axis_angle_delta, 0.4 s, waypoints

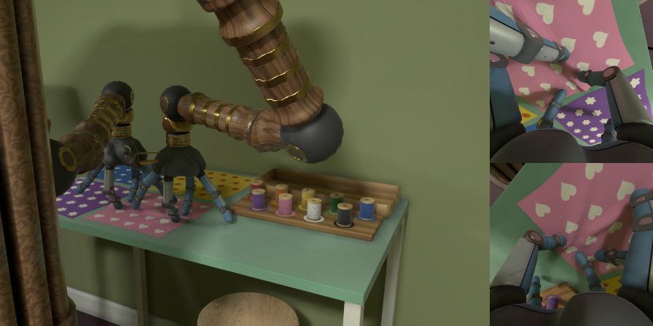R 499 36 796, -1 0 -100, 99 15 -1, 30, tips 0 -26 177, 129 0 169, 0 24 177, -130 0 170. L 507 225 798, 0 0 -100, -99 -15 0, 39, tips 0 30 178, 146 0 158, 0 -29 178, -143 0 160. Base. Camera -404 -599 1232, 86 43 -27, 45 -89 0

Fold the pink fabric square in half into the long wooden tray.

right position: 0.0 0.0 0.0; rotation: -0.17 -0.39 0.91 0.7; gripper: 4.4; thumb: 0.0 -0.6 0.2; index: 1.7 0.0 -1.2; middle: 0.0 0.7 0.2; ring: -1.6 0.0 -1.3
left position: 0.0 0.0 -0.3; rotation: 0.11 -0.37 0.92 0.8; gripper: 5.2; thumb: 0.0 0.8 0.3; index: 0.0 0.0 0.0; middle: 0.1 -0.6 0.2; ring: -0.4 0.0 -0.4
base: 0.0 0.0 0.0
